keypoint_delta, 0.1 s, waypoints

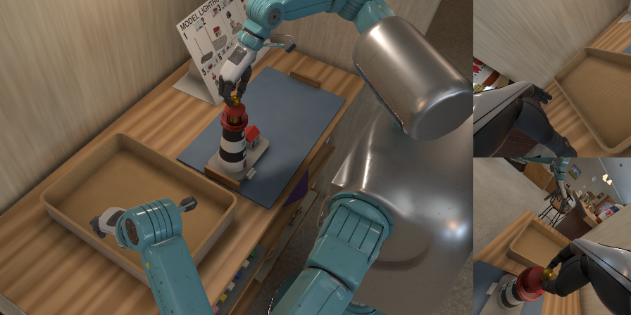R 25 698 779, 2 100 0, -73 1 -68, 10, tips 11 30 125, 18 65 126, 6 44 70. L -183 728 381, 0 100 0, 84 0 -54, 96, tips 15 12 123, 21 -106 124, 4 -106 125. Base. Camera 975, 3 77 64, 100 -4 0

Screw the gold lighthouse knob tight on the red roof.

R500499500493500493508500506t507509498i499491498m500500499 L500499500 B500500500
